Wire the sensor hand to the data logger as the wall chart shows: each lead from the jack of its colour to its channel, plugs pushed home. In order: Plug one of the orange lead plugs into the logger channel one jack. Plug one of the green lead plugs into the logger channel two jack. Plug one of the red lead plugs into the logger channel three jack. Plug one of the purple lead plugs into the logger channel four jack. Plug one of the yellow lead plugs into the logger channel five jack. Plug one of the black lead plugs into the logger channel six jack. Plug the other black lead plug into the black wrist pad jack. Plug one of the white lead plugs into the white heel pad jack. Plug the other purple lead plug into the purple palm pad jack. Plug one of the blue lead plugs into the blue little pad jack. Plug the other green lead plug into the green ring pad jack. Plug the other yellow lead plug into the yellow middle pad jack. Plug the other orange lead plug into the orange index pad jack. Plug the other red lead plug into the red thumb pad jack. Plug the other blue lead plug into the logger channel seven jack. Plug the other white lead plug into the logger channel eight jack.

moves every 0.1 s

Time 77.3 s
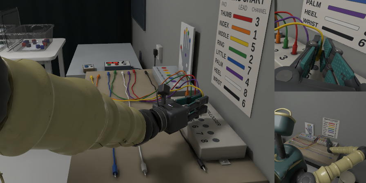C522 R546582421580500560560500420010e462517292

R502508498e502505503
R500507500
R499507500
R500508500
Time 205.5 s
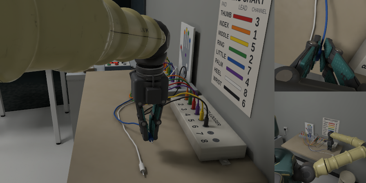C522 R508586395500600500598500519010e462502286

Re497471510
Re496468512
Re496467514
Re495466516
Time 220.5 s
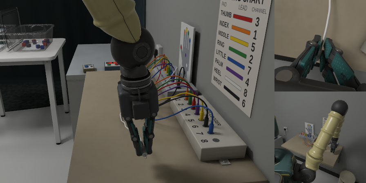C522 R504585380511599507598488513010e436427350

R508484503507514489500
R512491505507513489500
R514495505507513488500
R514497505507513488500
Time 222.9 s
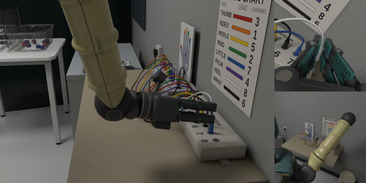C522 R544573394596519519524472407010e463454337

R514501506517504491500
R509508504516504493500
R505514502515504494500
R502515501512503495500e518533493
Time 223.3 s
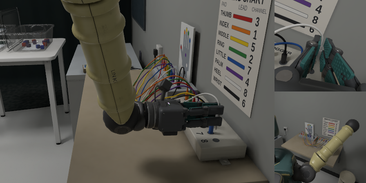C522 R548576396599504515515493401010e472470329

R501511500508502496500
R499505500
R498501501501500500500
hold
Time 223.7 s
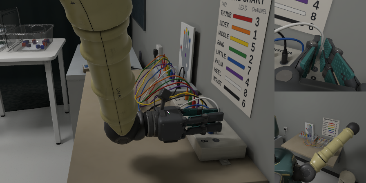C522 R548579396599500513513500401010e475476328

hold
R501505498
R501510497
R500510498
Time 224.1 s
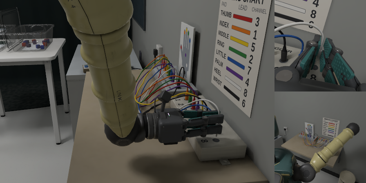C522 R549581395599500513513500401010e476477328

R500507499
R500505500
R499506501
R500509500
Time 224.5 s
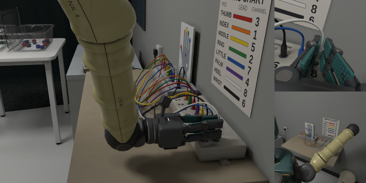C522 R549584395599500513513500401010e478480329

R500510500e504515494
R500510500e503517487
R500512500e503518488
Re501511492
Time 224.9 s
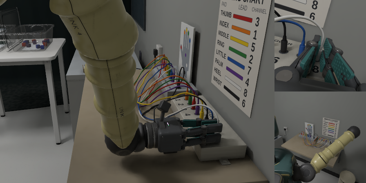C522 R549587395599498513513500401010e479486325

hold
R501503500
R501499500
R500498500
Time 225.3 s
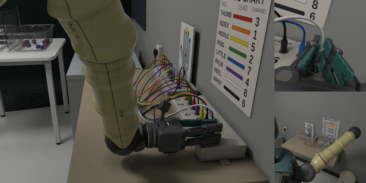C522 R549587395599499513513500401010e478485323

hold
hold
R500498501500500500514
R500498501500500500513
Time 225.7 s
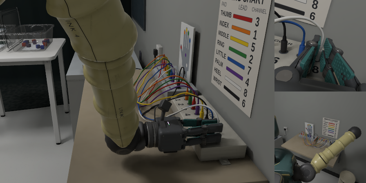C522 R549587395599500513513500401016e478485323

hold
hold
hold
hold
R494499499
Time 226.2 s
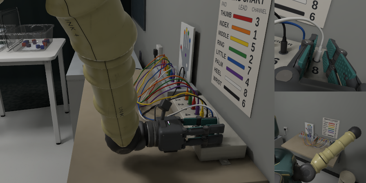C522 R549587395599500513513500401023e478485323

R487496498
R479489495e492491491
R473482491500500499540e487485487
R471473487500500499540e480479481
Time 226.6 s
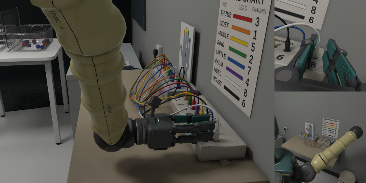C522 R541582392599500513513500401023e474481319

R472468485500500500540e474473478
R472464484500500500535e470470478
R472464485e468469481
R474465486e467469485
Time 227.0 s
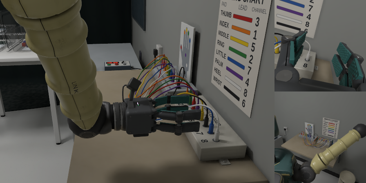C522 R529568386599500514514500401070e462468310

R476468487e468471488
R482475490e475477493
R489485494
R496493498
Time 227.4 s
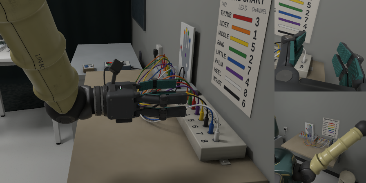C522 R521557381599500514514500401070e451458306

hold
hold
R499500500
hold
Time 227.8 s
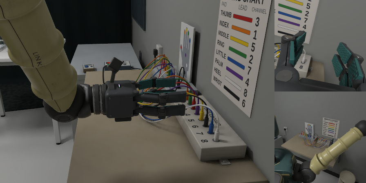C522 R520557381599500514514500401070e450457306

hold
hold
hold
hold
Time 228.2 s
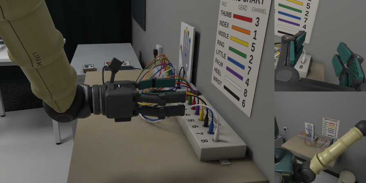C522 R520557381599500514514500401070e450458306

done
